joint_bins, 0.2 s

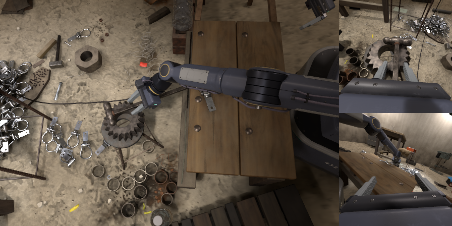R joints 33 45 -2 134 91 71 -34, 381 -117 447, 53 84 -7, 79 -47 39, 110. L joints 15 83 10 35 87 -42 90, 769 417 289, 50 57 -66, 75 -66 0, 44. Torso joints 29. Camera 428 640 1142, 22 -29 -93, -87 -48 -6

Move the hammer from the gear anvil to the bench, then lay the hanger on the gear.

128 128 128 128 128 128 128 255 128 128 128 128 128 128 127 18 128
